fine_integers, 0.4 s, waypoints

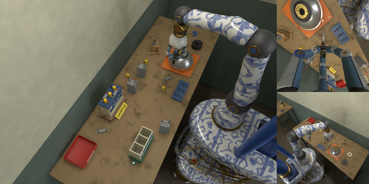R 434 -78 196, 1 0 -100, -44 90 -1, 17, tips 0 -16 146, 15 8 146, -14 8 146. Base. Camera 179 655 1043, 30 -44 -85, -84 -54 -2
43446,-7811,19632,-7016,30533,-62,1651,0,-1555,14587,1477,827,14584,-1403,828,14585,0,0,0

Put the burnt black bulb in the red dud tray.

43407,-7843,19627,-7014,30532,-66,173,0,-656,14170,280,111,13953,-246,173,13975,-1366,8671,486
